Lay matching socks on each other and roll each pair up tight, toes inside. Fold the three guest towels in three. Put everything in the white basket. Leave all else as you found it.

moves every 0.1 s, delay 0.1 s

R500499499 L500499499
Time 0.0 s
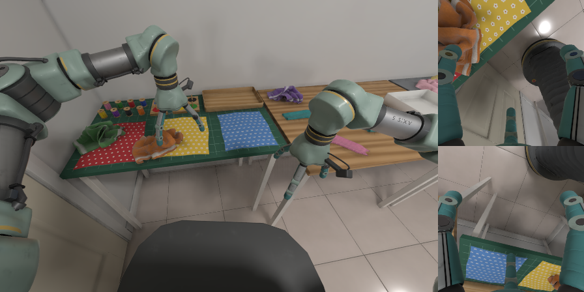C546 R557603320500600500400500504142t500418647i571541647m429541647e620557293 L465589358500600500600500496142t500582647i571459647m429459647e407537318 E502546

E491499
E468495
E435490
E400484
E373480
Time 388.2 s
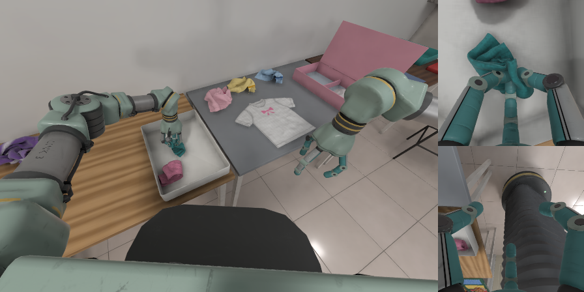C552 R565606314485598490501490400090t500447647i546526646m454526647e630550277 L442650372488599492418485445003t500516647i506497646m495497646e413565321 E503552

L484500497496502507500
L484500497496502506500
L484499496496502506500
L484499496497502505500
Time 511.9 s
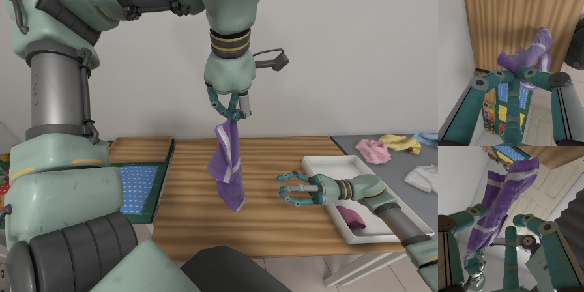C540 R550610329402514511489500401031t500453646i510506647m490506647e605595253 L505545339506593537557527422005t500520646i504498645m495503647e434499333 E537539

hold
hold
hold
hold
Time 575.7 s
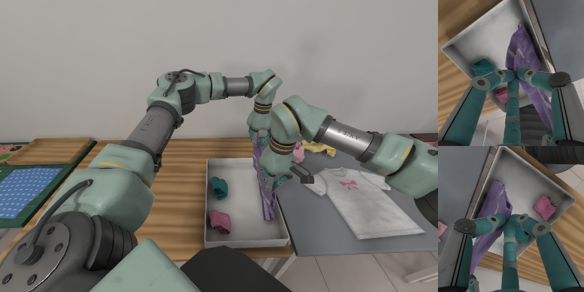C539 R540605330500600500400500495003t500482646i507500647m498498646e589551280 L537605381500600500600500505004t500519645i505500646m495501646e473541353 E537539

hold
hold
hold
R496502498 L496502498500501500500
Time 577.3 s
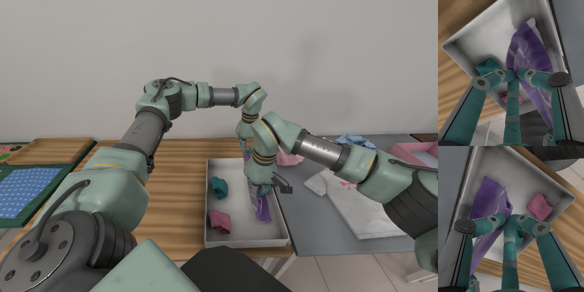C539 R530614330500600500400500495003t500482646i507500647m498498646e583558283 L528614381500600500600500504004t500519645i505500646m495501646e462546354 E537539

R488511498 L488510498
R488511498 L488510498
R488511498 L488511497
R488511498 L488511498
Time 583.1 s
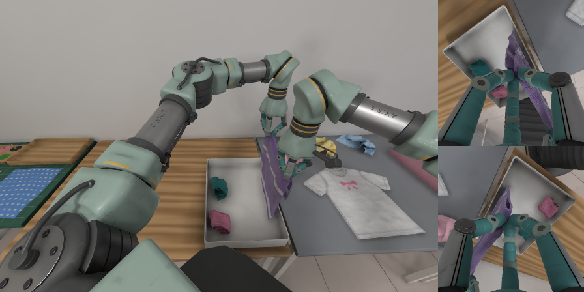C539 R550592331500600500400500495003t500482646i507500647m498498646e593541276 L548592382501600500600499504004t500519645i505500646m495502646e485534349 E537539

hold
hold
hold
hold
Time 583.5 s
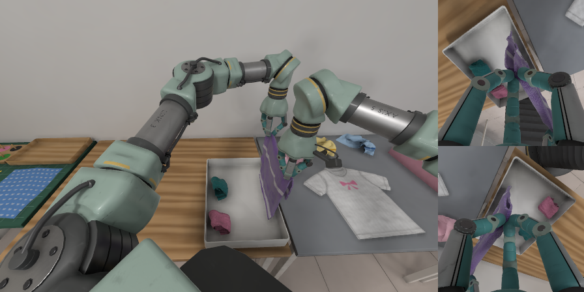C539 R550592331501600500400500495003t500482646i507500647m498498646e594541276 L548592382501600500600499504004t500519645i505500646m495502646e485534349 E537539

hold
hold
hold
hold
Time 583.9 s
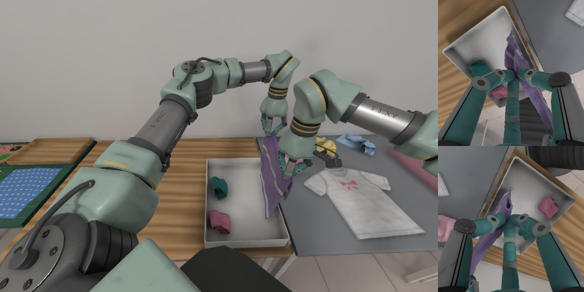C539 R550592331500600500400500495003t500482646i507500647m498498646e594541276 L548592382501600500600499504004t500519645i505500646m495502646e485534349 E537539

hold
hold
hold
hold
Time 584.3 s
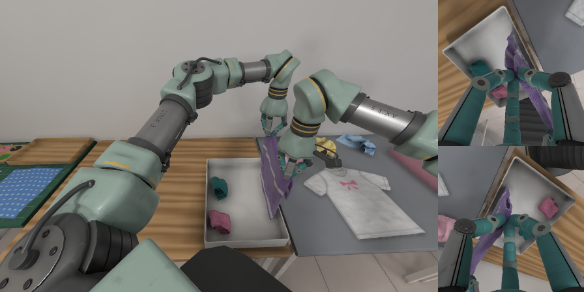C539 R550592331500600500400500495003t500482646i507500647m498498646e594541276 L548592382501600500600499504004t500519645i505500646m495502646e485534349 E537539

hold
hold
hold
hold
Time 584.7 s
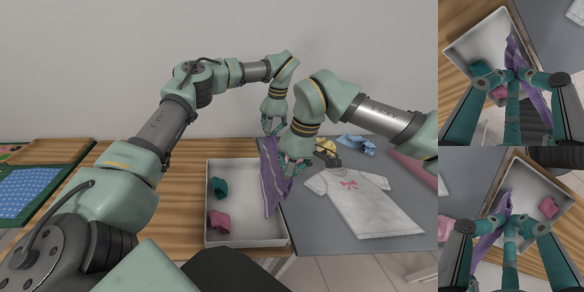C539 R550592331500600500400500495003t500482646i507500647m498498646e594541276 L548592382501600500600499504004t500519645i505500646m495502646e485534349 E537539

hold
hold
hold
hold
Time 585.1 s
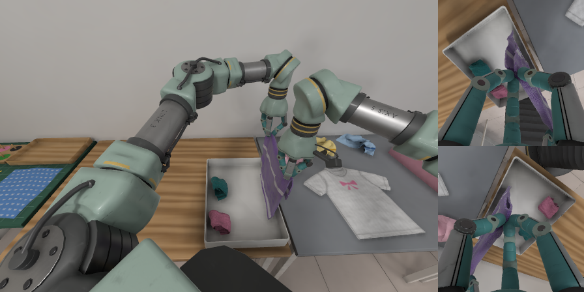C539 R550592331500600500400500495003t500482646i507500647m498498646e594541276 L548592382501600500600499504004t500519645i505500646m495502646e485534349 E537539

hold
hold
hold
hold
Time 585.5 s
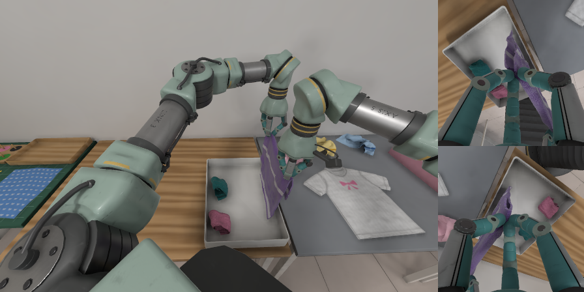C539 R550592331500600500400500495003t500482646i507500647m498498646e594541276 L548592382501600500600499504004t500519645i505500646m495502646e485534349 E537539

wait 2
R502500498 L501500498
R503502498 L503502498
R505505498 L504505498
R506507498 L505507498500500501500
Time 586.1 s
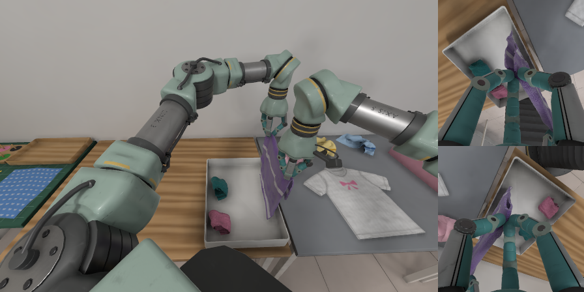C539 R551592331500600500400500495003t500482646i507500647m498498646e594541276 L549592382501600500600499504004t500519645i505500646m495502646e485534349 E537539

R505508498500501501500 L504508498
R504509498 L503509498
R501510498 L501510498
R499510498 L499510498
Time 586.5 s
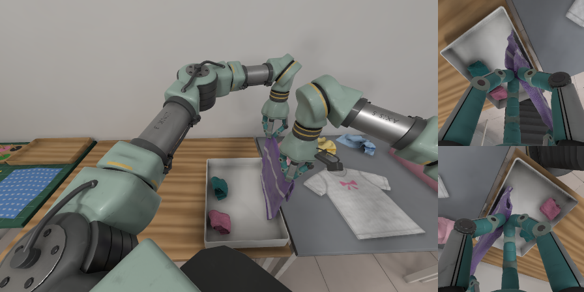C539 R552595331500600500400500496003t500482646i507500647m498498646e595543275 L550595382500600500600500504004t500519645i505500646m495501646e487536349 E537539

R495509498 L495509497
R493507498 L492507497
R490504497 L490504497
R489502497 L489502498
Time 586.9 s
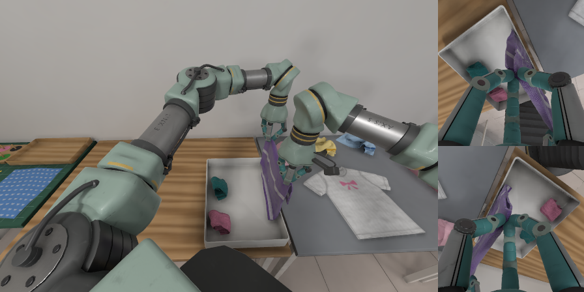C539 R551598331500600500400500496003t500482646i507500647m498498646e595545276 L549598382500600500600500504004t500519645i505500646m495501646e486538350 E537539

R488500497 L488500497
R488500498 L487499497
R487499498 L486499497
R487499498 L487499497
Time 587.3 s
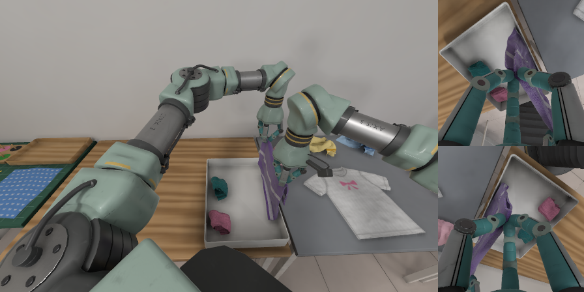C539 R548599331500600500400500496003t500482646i507500647m498498646e593546277 L546599382500600500600500504004t500519645i505500646m495501646e482538351 E537539

R487499498 L487499498
R487499498 L487499498
R487500497 L487499498
R487500497 L487499498
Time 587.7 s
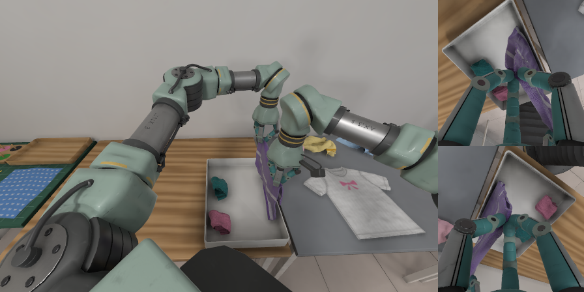C539 R544599331500600500400500496003t500482646i507500647m498498646e591546278 L542599382500600500600500504004t500519645i505500646m495501646e477538352 E537539

R487500497 L487499498
R488500498 L487499498
R488500498 L487500498
R488500498 L488500497
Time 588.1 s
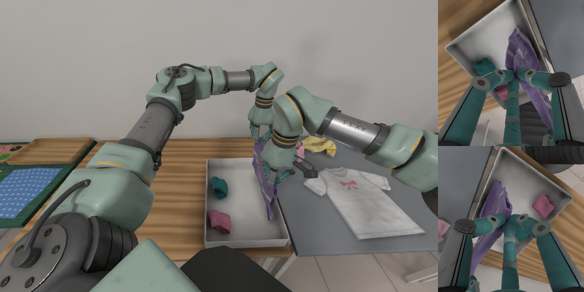C539 R540599330500600500400500496003t500482646i507500647m498498646e589547280 L538599382500600500600500504004t500519645i505500646m495501646e473538352 E537539

R488500498 L488500498
R488501498 L488501497
R488502498e491509505 L488502498
R489503498e491507505 L488503498
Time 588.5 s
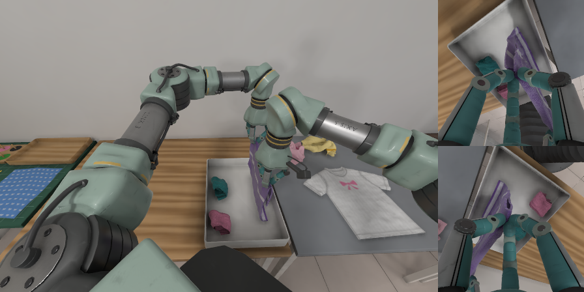C539 R536600330500600500400500496003t500482646i507500647m498498646e586547281 L534600381500600500600500504004t500519645i505500646m495501646e469538353 E537539

R489504498e491509505 L488504498
R489504498e492507504 L489504497
R490505498e492506504 L489504497
R490504497 L491504497
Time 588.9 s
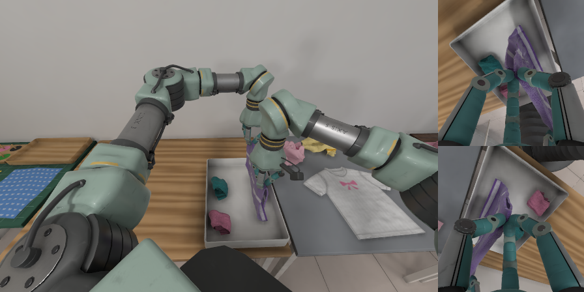C539 R533601330500600500400500496003t500482646i507500647m498498646e584549282 L530601381500600500600500504004t500519645i505500646m495501646e465539353 E537539

R492504497 L492504498
R493503497 L494503498
L496501498
L498500498
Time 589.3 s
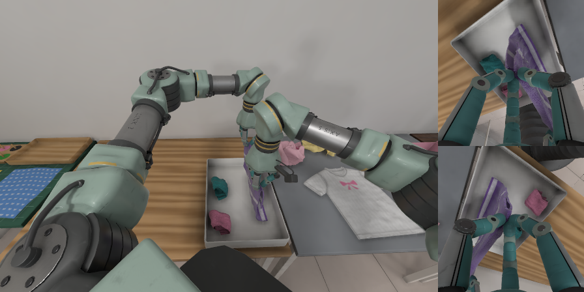C539 R530603330500600500400500496003t500482646i507500647m498498646e582550283 L528603381500600500600500504004t500519645i505500646m495501646e463540354 E537539

hold
hold
hold
hold
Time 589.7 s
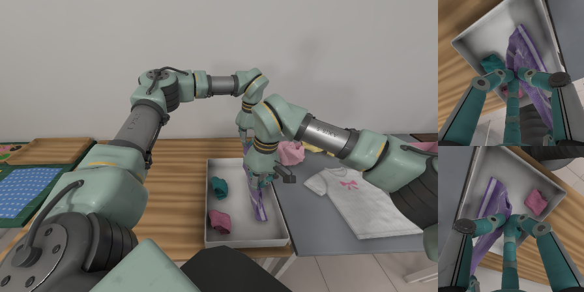C539 R530603330500600500400500496003t500482646i507500647m498498646e582551283 L527603381500600500600500504004t500519645i505500646m495501646e462540354 E537539

hold
hold
hold
hold
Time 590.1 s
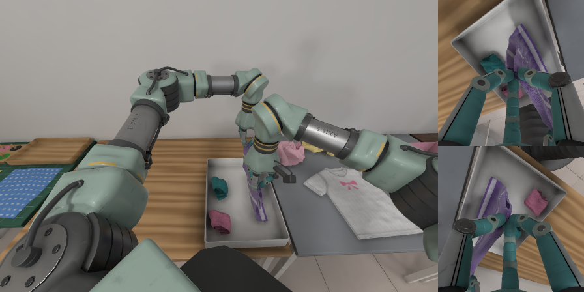C539 R530603330500600500400500496003t500482646i507500647m498498646e582551283 L527603381500600500600500504004t500519645i505500646m495501646e462540354 E537539

hold
R499500499 L499500498
R497502499 L497502498
R495505498 L495504498
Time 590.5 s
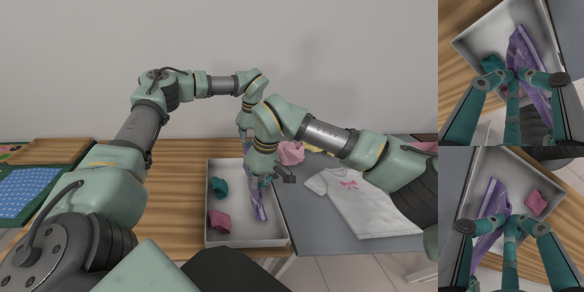C539 R529603330500600500400500496003t500482646i507500647m498498646e582551283 L527604381500600500600500504004t500519645i505500646m495501646e462540354 E537539

R493507498 L493507498
R492509498 L491509498
R491511498500499500500 L490510498
R490512498 L490511498
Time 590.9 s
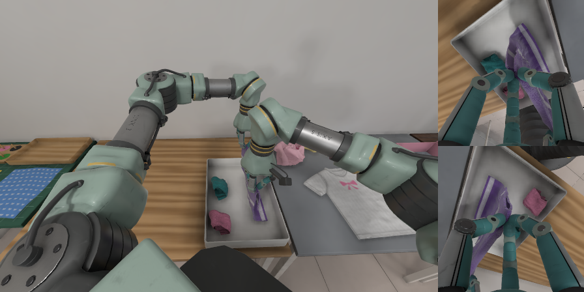C539 R527606330500600500400500496003t500482646i507500647m498498646e581552284 L525606381500600500600500504004t500519645i505500646m495501646e460541354 E537539

R490512498 L491511498
R490512498 L491511498
R491512498501500500500 L490511498
R491512498 L490512497499500500500
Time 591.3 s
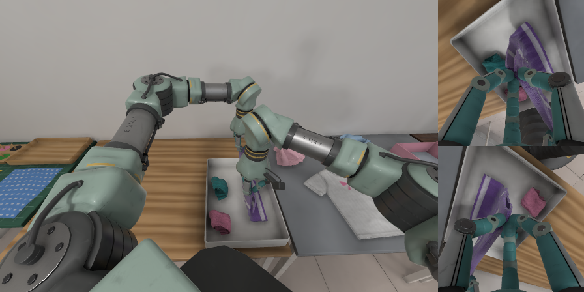C539 R524610330500600500400500496003t500482646i507500647m498498646e579555285 L522610381500600500600500504004t500519645i505500646m495501646e457543354 E537539

R491512498 L490512497
R491512498 L491512498
R491512498 L491512498
R491512498 L492512498
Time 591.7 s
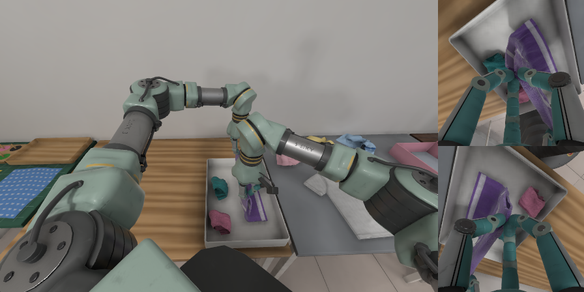C539 R522614330500600500400500495003t500482646i507500647m498498646e577558285 L519614381500600499600500504004t500519645i505500646m495501646e455546354 E537539

R491512498 L492512498
R491513498 L492512498
R492513498 L491512498
R492513498 L491513498
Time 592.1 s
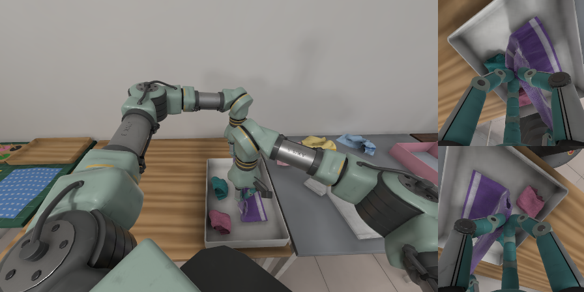C539 R519619330500600500400500495003t500482646i507500647m498498646e575561286 L517618380500600499600500504004t500519645i505500646m495501646e452548354 E537539

R492512498 L491513498
R492513498 L492513498
R492513498 L492512498
R493512498 L493512498
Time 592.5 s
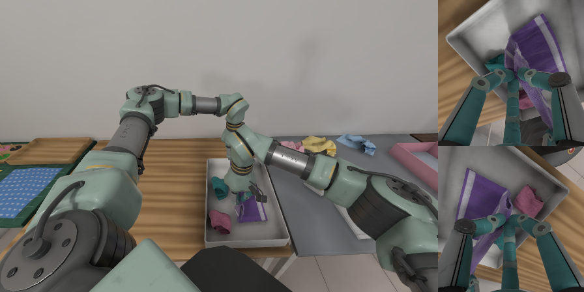C539 R516623329500600500400500495003t500482646i507500647m498498646e572564286 L514623380500600499600500504004t500519645i505500646m495501646e450550354 E537539

R494511498 L493511498
R495509498 L495509498
R496507498 L496507498
R497504498
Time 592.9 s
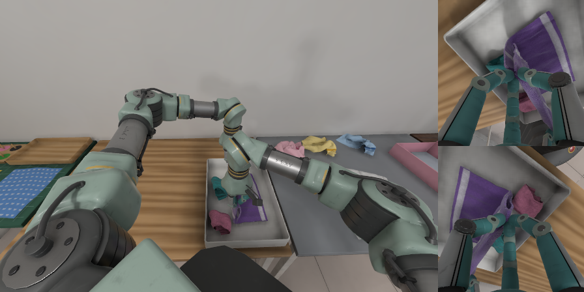C539 R515625328500600500400500496003t500482646i507500647m498498646e571565285 L513625379500600499600500504004t500519645i505500646m495501646e449550353 E537539

hold
hold
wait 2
R502500499 L500500499
R503502500500499499500 L501502500501499500500
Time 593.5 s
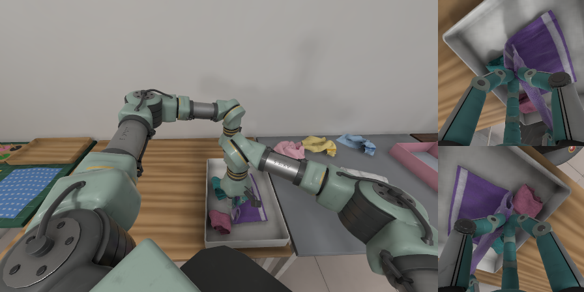C539 R514626328500600500400500496003t500482646i507500647m498498646e571566285 L512626379500600499600500504004t500519645i505500646m495501646e449551353 E537539

R506505501500498499500 L502504501501498500500
R508506501 L504506502
R510506501500498500500 L505506502501498500500
R512505500500498501500 L507505501501498501500
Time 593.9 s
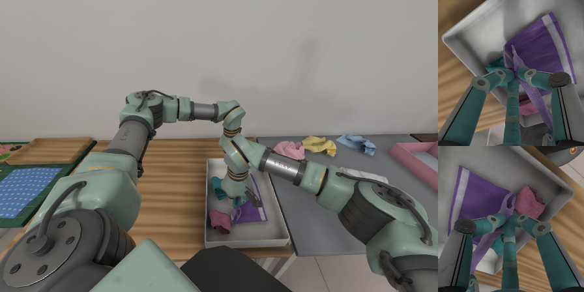C539 R516627329501600500400501494003t500482646i507500647m498498646e571566285 L513627380500600500600500506004t500519645i505500646m495501646e449552353 E537539

R514504500500498502500 L509503499500498502500
R515503499500498503500 L512502499500498503500
R516501499500499504500 L513501499500498504500
R516501499500499504500 L515501499500499504500
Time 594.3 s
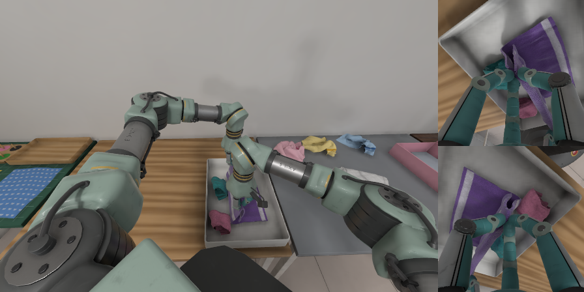C539 R520629329499600500400499492003t500482646i507500647m498498646e574567284 L515629380498600500600502508004t500519645i505500646m495501646e453553353 E537539

R516501499499499504500 L515501499500499504500
R516501499499499504500 L515501499500499504500
R516502499500499504500 L514502499500499504500
R516503499500499505500 L514503498500499504500
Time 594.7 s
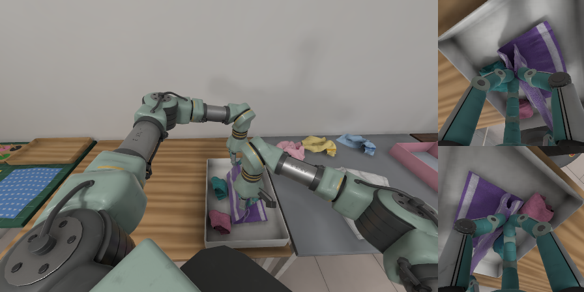C539 R523632331495600499401495491003t500482646i507500647m498498646e578571283 L519632382494600500599506509004t500519645i505500646m495501646e459555355 E537539

R515505499500499505500 L514504498500500504500
R515506499500500505500 L514505498500500505500
R515507499500500504500 L514506499500500505500
R515507499500500504500 L514507499500500505500
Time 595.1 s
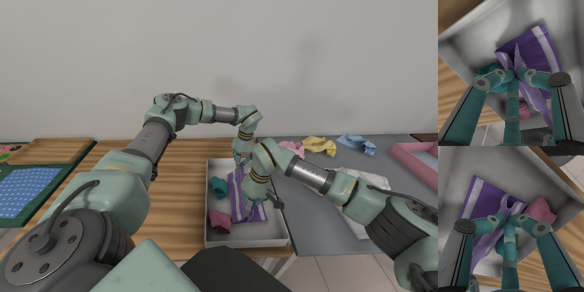C539 R528634331490599499401489490003t500482646i507500647m498498646e583573281 L523634382490599499599510509004t500519645i505500646m495501646e466556355 E537539

R514508499499500504500 L513507499500499505500
R513508499500499505500 L513508499500499504500
R512508499 L512508499
R512509498500500502500 L511509499500500502500
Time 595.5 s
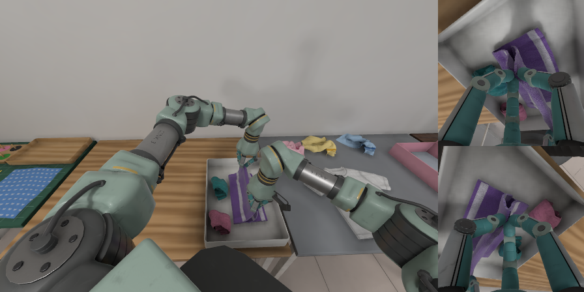C539 R532636331485599498402485490003t500482646i507500647m498498646e587576278 L527636382484599499598516510004t500519645i505500646m495501646e474557354 E537539

R511509499 L511509498
R511510499 L510510498
R511511499 L510510499
R510512498 L510511499
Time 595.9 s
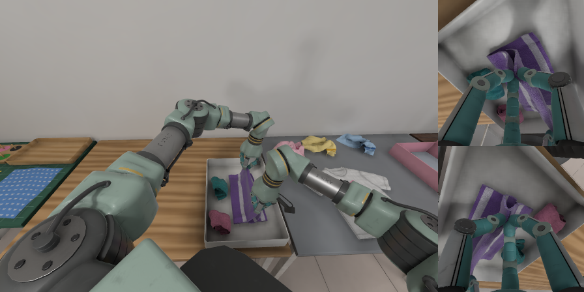C539 R536640331483599498402483490003t500482646i507500647m498498647e589578277 L530640382483598499598517510004t500519645i505500646m495501646e480560353 E537539

R509512498 L510511498
R509512499 L509512498
R508512499500500499500 L508512498501500499500
R508512499500500498500 L506512499501500498500
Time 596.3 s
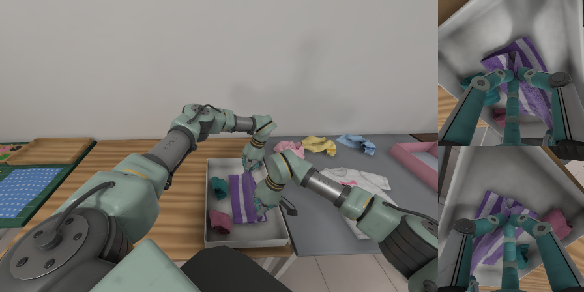C539 R538644331483599498402483490003t500482646i507500647m498498647e590581275 L533643382483598499598517510004t500519645i505500646m495501646e484563352 E537539

R507512498501500497500 L506512499501500496500
R506512498501500496500 L505512499500500496500
R505512498501500496500 L505512498500500496500
R504512499 L504511498500500496500
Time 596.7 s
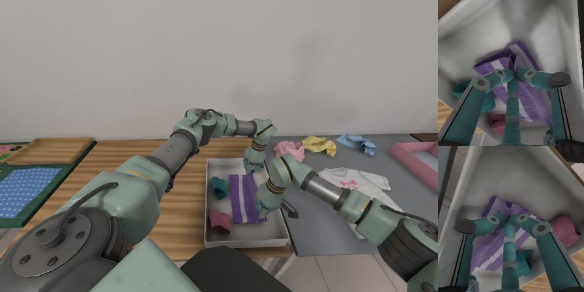C539 R541648331486599498402486490003t500482646i507500647m498498647e590582275 L535648382486599499598514510004t500519645i505500646m495501646e485566351 E537539

R503510499500500497500 L504509498
R503508499 L502507498501500497500
R502504499500500498500 L501504498
hold
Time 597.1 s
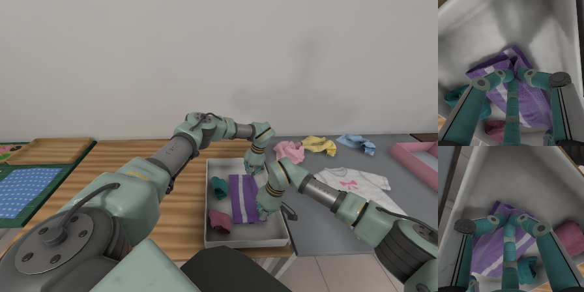C539 R542652332489599498401489490003t500482646i507500647m498498646e589583275 L537652382489599499599511510004t500519645i505500646m495501646e485569351 E537539

hold
R500499498 L500499499500500500500
hold
hold
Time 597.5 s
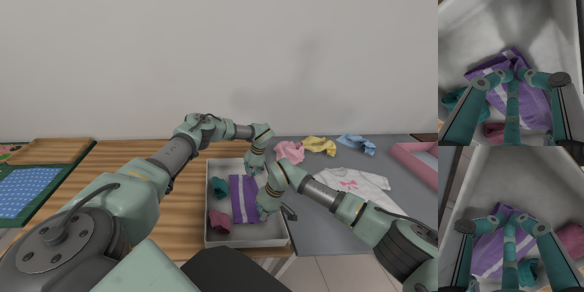C539 R543652332490600498401490490003t500482646i507500647m498498646e588584275 L537652382490600500599510510004t500519645i505500646m495501646e484569351 E537539

L500498498
R500498498
R499496498500500501500 L499496498500500501500
R498494498 L498493498
R497490499500500502500 L497490498500500502500
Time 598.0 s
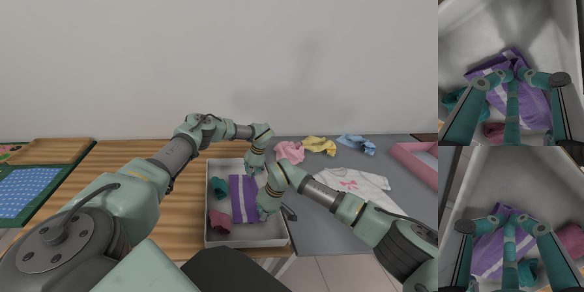C539 R542652331490599498401490490003t500482646i507500647m498498646e588584275 L537652383490599499599510510004t500519645i505500646m495501646e484569351 E537539

R496488499500500503500e500501499 L495487497500500503500
R495486498500500504500 L494485497499500504500
R494485498500500505500 L493484497499500505500
R493484498500500504500 L493484497
